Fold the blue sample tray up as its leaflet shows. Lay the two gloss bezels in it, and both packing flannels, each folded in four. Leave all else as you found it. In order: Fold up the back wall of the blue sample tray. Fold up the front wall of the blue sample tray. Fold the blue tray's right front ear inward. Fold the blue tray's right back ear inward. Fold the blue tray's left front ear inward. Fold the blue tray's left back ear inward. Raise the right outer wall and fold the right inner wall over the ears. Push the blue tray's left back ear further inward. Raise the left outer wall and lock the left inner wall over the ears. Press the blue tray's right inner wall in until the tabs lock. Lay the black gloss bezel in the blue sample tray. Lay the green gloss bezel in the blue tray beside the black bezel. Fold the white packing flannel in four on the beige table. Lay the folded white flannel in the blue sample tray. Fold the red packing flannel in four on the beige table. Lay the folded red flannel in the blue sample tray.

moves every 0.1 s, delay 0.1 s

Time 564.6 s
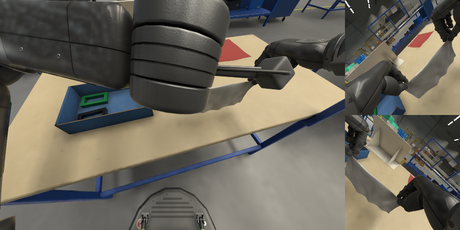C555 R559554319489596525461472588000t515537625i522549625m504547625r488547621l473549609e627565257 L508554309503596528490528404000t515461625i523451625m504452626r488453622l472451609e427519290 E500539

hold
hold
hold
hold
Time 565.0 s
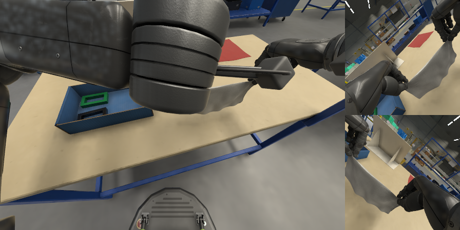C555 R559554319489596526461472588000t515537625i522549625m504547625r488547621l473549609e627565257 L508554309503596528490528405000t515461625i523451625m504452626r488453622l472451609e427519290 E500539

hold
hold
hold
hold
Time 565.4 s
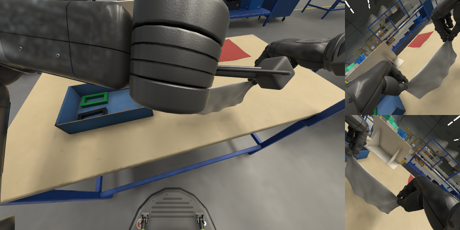C555 R559554319489596525461472588000t515537625i522549625m504547625r488547621l473549609e627565257 L508554309503596528490528405000t515461625i523451625m504452626r488453622l472451609e427519290 E500539

hold
hold
hold
hold
R496498512499500500500 L496498511
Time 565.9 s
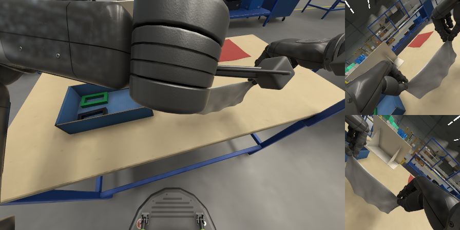C555 R559554319489596525461472588000t515537625i522549625m504547625r488547621l473549609e627565257 L508554309503596528490528404000t515461625i523451625m504452626r488453622l472451609e427519290 E500539

R493498525 L494497523499499500500
R490497539499499499500 L490498536499498500500
R488497544500498499500 L489498541
R488497546 L488497543500498500500e489508500
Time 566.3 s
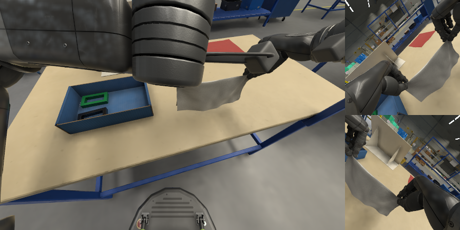C555 R557554328489596524460474588000t515537625i522549625m504547625r488547621l473549609e622565264 L507554317502596527491527404000t515461625i523451625m504452626r488453622l472451609e424521290 E500539

R488498546500499500500 L489497542e491507500
R489498546500499500500 L489498542500498500500e494505500
R488499547500498500500 L488499543499498500500
R488500546500498499500 L487500543
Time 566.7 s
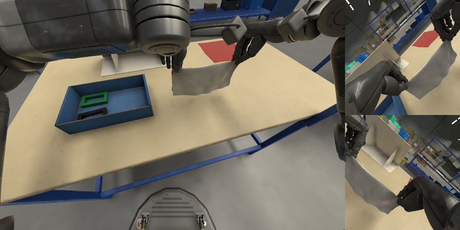C555 R552554346489597523459475587000t515538625i522549625m504547625r488547621l473549609e613565276 L503554334502597526493526404000t515461625i523451625m504452626r488453622l472451609e421524290 E500539

R487500547 L488501543
R488500546500499500500 L488501542500498499500
R488501545500499500500 L488501541
R490501538 L490501534500498500500e504504502
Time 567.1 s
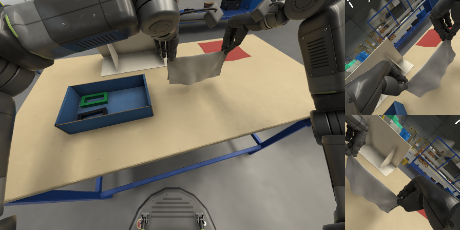C555 R548554363489597521456476587000t515538625i522549625m504547625r488547621l473549609e602562285 L498554350501597524494524403000t515461625i523451625m504452626r488453622l472451609e421527291 E500539

R492501528501499500500 L492502525
R496505512 L497505510
R500511499503500501500 L500510498502500499500
R503514490504500501500 L502513489504500499500
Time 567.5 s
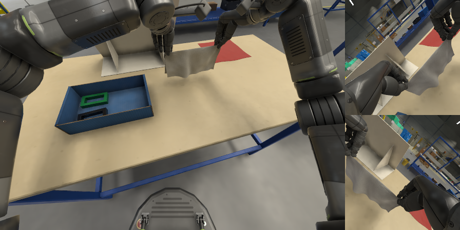C555 R545556375489597521455476586000t515538625i522549625m504547625r488547621l473549609e594560290 L495556361500597524496524403000t515461625i523451625m504452626r488453622l472451609e422529292 E500539

R504512485504500502500 L502513486505500499500
R505509482504500502500 L504509482505500500500
R505506479504500502500 L504507479504500500500
R505504477504500502500 L505505477504500500500
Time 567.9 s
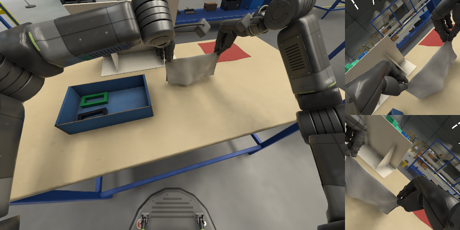C555 R546561371487596526455471585000t515538625i522549625m504547625r488547621l473549609e599567285 L496561357501596529496529404000t515461625i523451625m504452626r488453622l472451609e420532292 E500539

R505503477503500502500e519510483 L505504477504500500500
R505504477503500502500 L505504477504500500500e500500500
R506505477503500502500 L505504477504500500500e500499500
R505505478504500502500 L504505478503500500500e501499500
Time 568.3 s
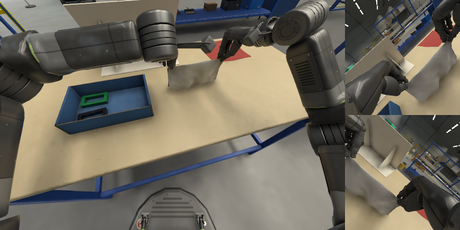C555 R548563363484594530457466583000t515537625i522549625m504547625r488547621l473549609e607571279 L499563349501594535496535406000t515461625i523451625m504452626r488453622l472451609e419532292 E500539

R505505478503500502500 L505506478503500500500
R505506479503500502500 L504507478504500500500
R505507479503500501500 L505508478504500499500
R504509479504500501500 L504508479504500499500
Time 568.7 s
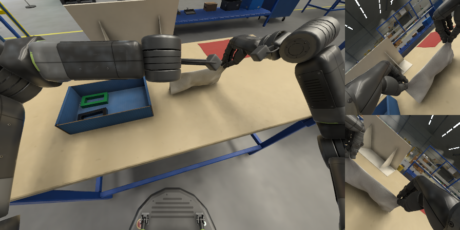C555 R550565355482592535458461582000t515537625i522549625m504547625r488547621l473549609e614575271 L501566341501592539496539408000t515461625i523451625m504452626r488453622l472451609e419533292 E500539

R504509480504500502500 L504509480504500500500
R504510480503500502500 L504510480504500500500
R504511480503499502500 L504512480504500500500e508504503
R504512481504499502500 L504512481504500500500e509504503
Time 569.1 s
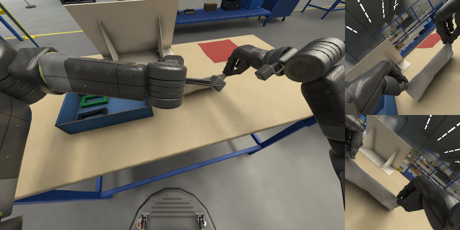C555 R552569348480590539459456580000t515537625i522549625m504547625r488547621l473549609e619578262 L503569333502590544496545411000t515461625i523451625m504452626r488453622l472451609e421535293 E500539

R504513481504500502500 L504512482504500500500e511504503
R504512482 L504513482503500500500
R504514483502500501500 L503514483502500500500
R503514484 L503515483
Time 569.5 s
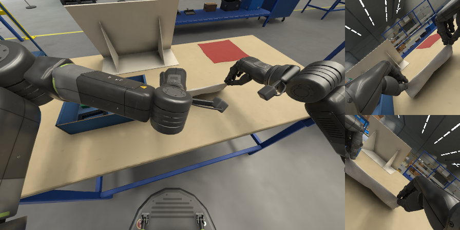C555 R554575341478587543460451577000t515537625i522549625m504547625r488547621l473549609e625580252 L505575327502587549496549413000t515461625i523451625m504452626r488453622l472451609e425537295 E500539

R503514484 L503514484
R503513483 L503514483
R503513483 L503514483
R504514483 L504514483e513508503
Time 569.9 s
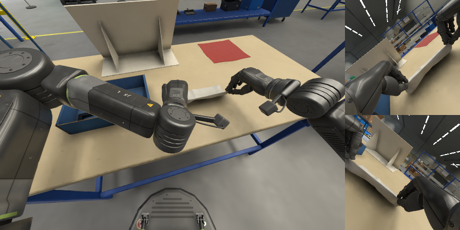C555 R556580335477587544460450577000t515537625i522549625m504547625r488547621l473549609e629579244 L506580321502587550496550413000t515461625i523451625m504452626r488453622l472451609e429540296 E500539

R504514483 L504514484e514507503
R504514483 L504514483e514508503
R504513484 L503513483e515510502
R503509486 L502510485
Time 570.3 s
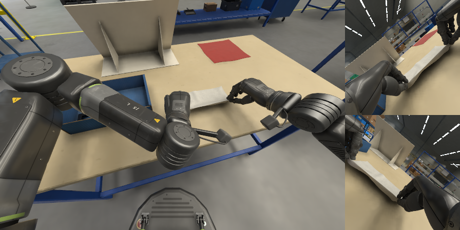C555 R558586329477587544460450577000t515537625i522549625m504547625r488547621l473549609e632576235 L508586315502587550496550413000t515461625i523451625m504452626r488453622l472451609e434543297 E500539

R502507489 L501507489
R500504493 L500504493
hold
R499499499
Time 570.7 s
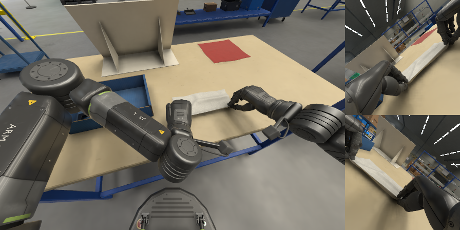C555 R559590325477587544460450577000t515537625i522549625m504547625r488547621l473549609e634572230 L509590311502587550496550413000t515461625i523451625m504452626r488453622l472451609e437546298 E500539

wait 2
R499498499t503527488i497486493m501495496r500502501l499501500 L499498500t503473488i496515493m501506496r500498500l500499500
R499497499t501513495i499498498m500505499r499509501l497508501 Lt501488494i498502498m500496498r499491501l499493501
R499496499t500496499i499513501m500513500r500514501l499515501 L499497499t500505499i498489500m500484501r500484501l499483501
Rt500489500i499514500m500516501r500516500l501517500 L500496499t500513500i498484500m501487500r500481501l500482500
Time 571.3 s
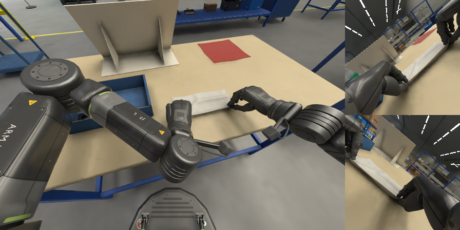C555 R559589325477587544460450577000t515538624i523550625m504549625r487550622l471551609e634572230 L509589311501587549496549413000t515461624i523449626m503450625r487450622l472449609e437546298 E500539

R500496499t500485501i498516500m500516501 L500496499t501516501i498484499m501486500r500489499l501488499
R499496499t500491500i499509499m500509500r500507499l501506499 L499496499t500509501i499491500m500493500r500495499
R499496499t500497500i499503500m500503500 L499497499i500498500m500497500
R499496499500499499500r500502500 L499496499r500499500
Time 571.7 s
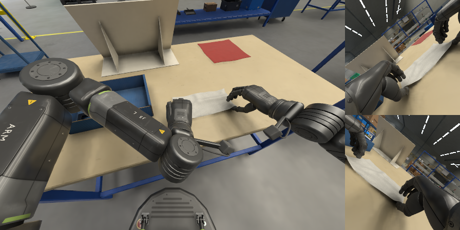C555 R559588325477587544460450577026t515526624i521567625m504568625r487566622l472568609e635571230 L509588311502587550496550413026t515474624i521432625m504433625r487433622l472431609e437546298 E500539

R499494499500496498500l500501500 L499493500499503500500
R500490500500493497500i500501500l500501500 L499488500498507501500m500499500r500499500l500499500
R499487500499489495500i500501500 L498484502496511502500i500499500
R499485499499487494500t500499500m500501500r500501500l500501500 L498482504495514502500t500501500r500499500l500498500e471483493
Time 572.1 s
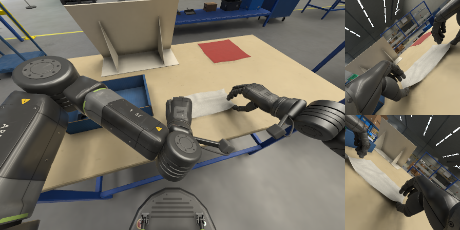C555 R559587325477587543455451575026t515526624i521567625m504568625r487568622l472570609e635569230 L509586311503588548493548413026t515474625i521433625m504433625r487432622l472431609e434544298 E500539

R498484499499485494500 L498482507495515503500e468484492
R497484498499485494500i500501500l500501500 L499483508495514503500i500499500m500499500r500499500e469486492
R496484498499485494500 L500484511495514503500e473490491
R496485498499485494500t500499500m500501500r500501500l500501500 L501485513495514502500t500501500i500499500m500499500r500499500e474490490
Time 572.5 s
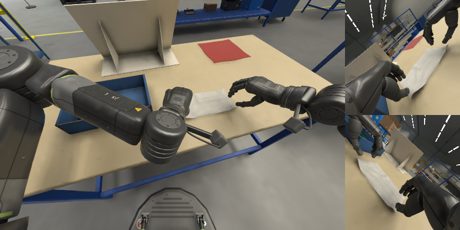C555 R559581324476590537439456566028t515525624i521568625m504568625r487569622l473571609e635566234 L509580313508591541475542413028t515475625i521432625m504432625r487431622l472429609e424538295 E500539

R494485498499485494500 L502488515495514502500e477494491
R492486497499485494500t500499500i500501500r500501500l500501500 L503489515495514502500i500499500m500499500r500499500l500499500
R489488496499485494500 L504492516495514502500
R487491496499485494500t500499500i500501500m500501500r500501500l500501500 L505493516495515502500t500501500i500499500m500499500r500499500l501498500
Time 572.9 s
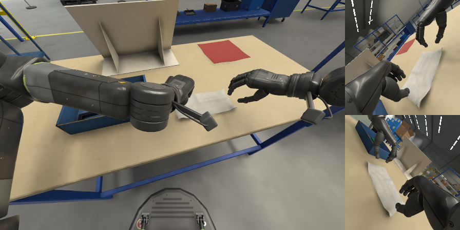C555 R557576324477592532424462553030t515525624i521569625m504569626r487570622l473571609e632570242 L510576319511594533457535416030t515476625i521431625m504431625r487430622l472429609e415535292 E500539

R486493497499485494500l500501500 L505494517495515502500
R485495497499486494500t500499500i500501500m500501500r500501500l500501500 L506495516495514503500t500501500i500499500m500499500r500499500l500499500
R485497497499486494500t500499500l500501500 L507496516495514503500t500501500
R485498496500485494500t500498500i500501500m500501500r500501500l500501500 L509498515495514502500t500501500i500499500m500499500r500499500l500499500
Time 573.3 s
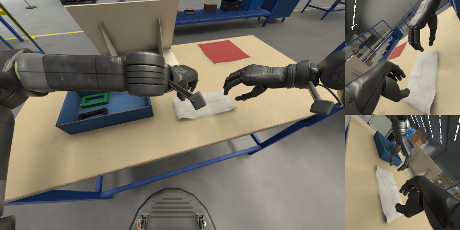C555 R552574322478594526412470537031t515524624i521570625m504570626r487571622l473573609e628573251 L513574325514596524441527424031t515476625i521430625m504430625r487429622l473427609e412535290 E500539

R485500497500485494500t500499500 L510499515496514502500
R485501497499486494500t500499500i500501500m500501500r500501500l500501500 L511500514496514502500t500501500i500499500m500499500r500499500l500499500
R485503497499486494500 L511501514495514503500
R485503497499485494500 L511502513495514503500
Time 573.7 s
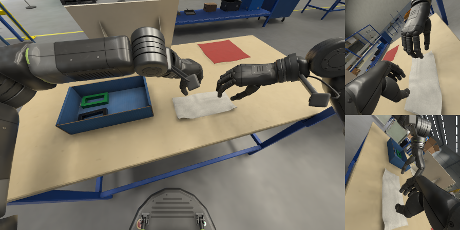C555 R547574321481596521404477519034t515523624i521571626m504571626r487572622l473574609e622574260 L517574331514598515427520435033t515477625i521429625m504429625r487428622l473426609e414535291 E500539

R485504498499485494500 L513503512495514502500
R486504498499486494500 L513504511496514502500e521508508
R486506498499486494500 L513506510495514503500e523510508
R487507497499485494500 L513506509496514503500e525511508
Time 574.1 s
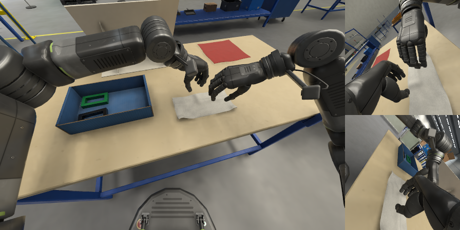C555 R542576320485598517401485500034t515522624i521572626m504572626r487572622l473574609e616574269 L522576335512599505415513449034t515477625i521428625m504428625r487428622l472426609e421538294 E500539

R488508498499485494500 L513509508495515502500e527515508
R489508498499486494500 L511511506496514502500
R491507499500488495500 L508509504496512502500
R494506499500491497500 L506507501498509502500
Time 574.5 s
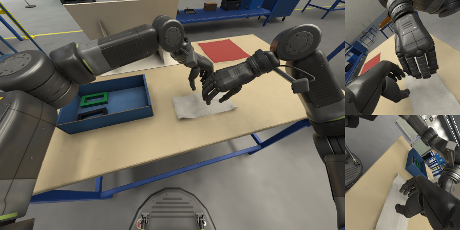C555 R537579319490599513402493481034t515522624i521572626m504572626r487572622l473574609e610574275 L527579338509600496407507465034t515477625i521428625m504428625r487428622l472426609e431542296 E500539

R496503499500495498500 L503503500499505501500
hold
hold
hold
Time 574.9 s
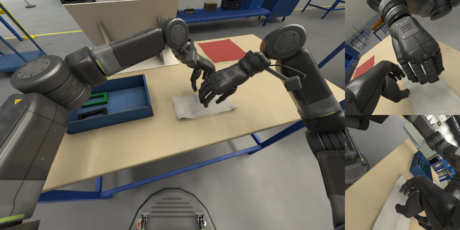C555 R536581319492599512404496472034t515522624i521572626m504572626r487572622l473574609e607574277 L528581339507600493404505473034t515477625i521428625m504428625r487428622l472426609e435544297 E500539

R498504499500502500500t500499500i500501500m500501500r500501500l500501500 L501505499500501500500t500501500i500499500m500499500r500499500l500499500
R497510498500503500500t500498500l500502500 L503511499500503500500t500502500
R496514497501504500500i500501500m500501500 L504515498499504500500i500499500m500499500l500499500
R496514497501504501500 L503514498500503500500
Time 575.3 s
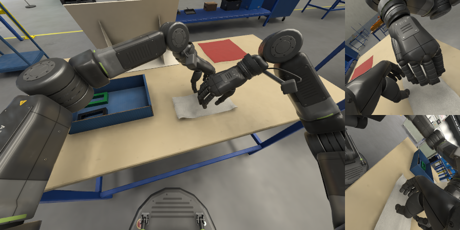C555 R535584319493599512403496475036t515521624i521572626m504572626r487573622l473575609e608575277 L529584339507600493403505475036t514479625i521427625m504427625r487427622l472425609e436546297 E500539

R497512497 L501513498500502500500
R498510498500502500500 L500510499
R499505499 L500506499
hold
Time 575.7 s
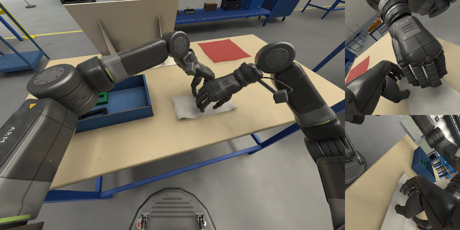C555 R534589318493599513402496478037t515521624i521573626m504573626r487573622l473576609e609578274 L530589339506600492403505478037t514479625i521427625m504427625r487427622l472425609e437549298 E500539

hold
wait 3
R499500499 L499500499
R499502499 L499501499
R499503499 L499503498
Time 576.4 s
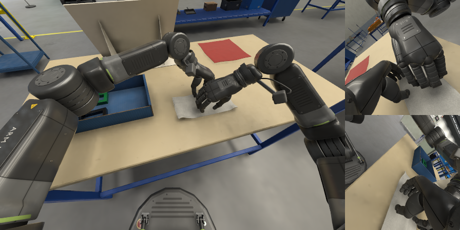C555 R535589318493599513402496478037t515521624i521573626m504573626r487573622l473576609e609578274 L530589339506600492403505478037t514479625i521427625m504427625r487427622l472425609e438550298 E500539

R499503500 L499503498
R499502500 L499503499t501500500
R499502500 L499504499
R499503500
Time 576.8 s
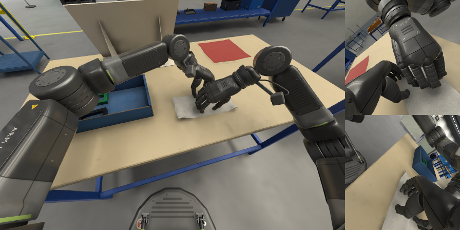C555 R535590319493599513402496479037t515521624i521573626m504573626r487573622l473576609e609579274 L530590339507600493403505478037t514479624i521427625m504427625r487427622l472425609e437550298 E500539

hold
Rt501500501 Lt502501500
Rt501502501i500497500m500496500r500497500l500497500 Lt501498500i500503500m500503500r500503500l500503500
R499502499t500504501i500494500m500494500r500494500l500495500 Lt501496500i500505500m500505500r500506500l500505500
R499502499t500505500m500494500l500495500 Li500505500m500505500l500505500
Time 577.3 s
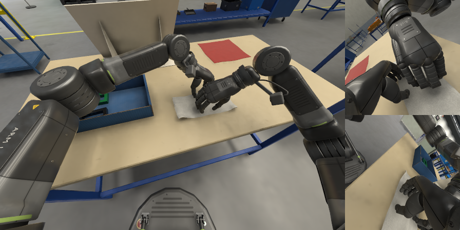C555 R535591319493599513402496479036t515521624i521572626m504572626r487572622l473575609e609579274 L530590339506600493403504477036t514479624i521428625m504428625r487427622l472425609e438550298 E500539

Rt500506500i500494500m500494500r500494500l500495500 Lt501496500i500505500m500505500r500506500l500505500
Rt501506500i500494500m500494500r500494500l500495500 Lt501496500i500505500m500505500r500506500l500505500
R498501499t501506500i500494500m500494500r500494500l500495500 Li500505500m500505500r500506500l500505500
Rt501506500i500494500m500494500r500494500l500495500 L500502499t500496500i500505500m500505500r500506500l500505500
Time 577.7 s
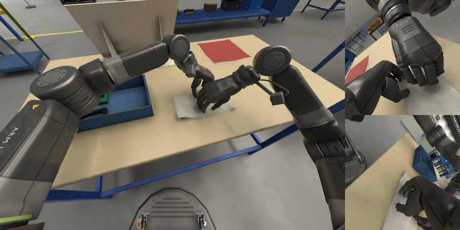C555 R535590319493599513402496479023t514526625i521564626m504564626r487564622l473568609e609579274 L530590339506600493403504477026t515476624i521435625m504434625r487435622l472432609e438550298 E500539

Rt501506500i500494500m500494500r500494500l500495500 Lt500496500i500505500m500505500r500506500l500505500
Rt501507500i500493500m500494500r500494500l500496500 Lt500496500i500505500m500505500r500506500l500505500
R499502499t502507499i500493499m500494499r500494500l500496500 Lt500495500i500506500m500505500r500506500l500505500
Rt502508499i500492499m500494499r500494500l499496500 Lt500495500i500506500m500505500r500506500l500505500
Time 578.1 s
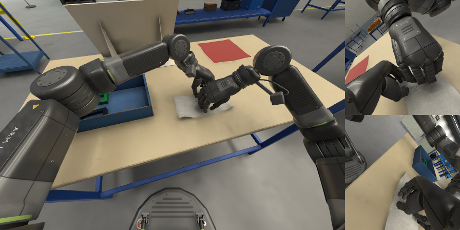C555 R535590319493599513402496479011t513531625i521558626m504556626r487557622l473562609e609579274 L530590339506600493403504477017t515473624i521441626m504440625r487443622l472439609e438550298 E500539

Rt502507500i500493499m500494500r500494500l499496500 Lt500495500i500506500m500505500r500506500l500505500
Rt502506500i500494499m500495500r501494499l500495500 L499503499t500495500i500506500m500505500r501506499l501505500
Rt502504499i500497499m500499500l500494500 Lt500494500i500506499m500505500l501505500
Rt503516495i499491497m501495498r500498500l500492500 Lt500493500i500506499m500506500l500505500
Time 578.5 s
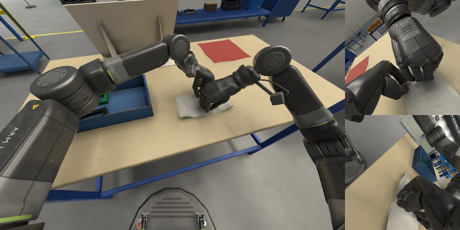C555 R535590319493599513402496479001t513535626i521552626m503550626r487549622l472557609e609579274 L530590339507600493403505478007t515469625i521448626m504446626r487451622l472445609e438550298 E500539

R499502499t504526490i498486494m501492496 Lt500493500m500506500r500501500l500504500
Rt505534486i498484493m501489495 L498504499t500492498i499505499m500502499
Lt501480493i498511496m500505497
Rm502489494 L498504499t503470487i497517492m501508495
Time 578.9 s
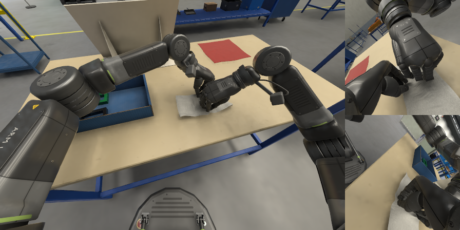C555 R535590319493599513402496479000t513535625i519548625m503551627r487547622l472549609e609579274 L531590339507600493403505478001t515466626i522450626m504450626r488453621l472450609e438550298 E500539

Rt506533485 Lt503467486i498517492m501509495
R499502499t506534485m504488494
hold
hold
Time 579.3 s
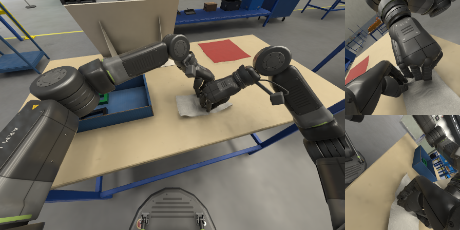C555 R535590319493599513402496479000t513536625i521548625m503551627r487547622l472549609e609579274 L530590339507599493403505478000t515465625i521450625m504450626r488453621l473451609e438550298 E500539

L499503500t504469486
hold
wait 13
R499494498499499500500 L499496500
R499485498 L499487500500500501500
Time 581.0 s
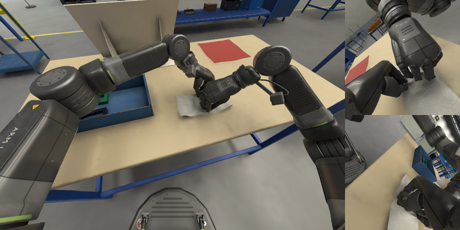C555 R535590319493599513402496479000t514536625i521548625m506552627r487547622l472549609e609579274 L530590339507599492403505478000t515464625i521450625m504450626r488453621l473451609e438550298 E500539

R499475499499499500500 L499477500
R499469498 L499469499
R499467498 L499467498
R499468499 L499467498
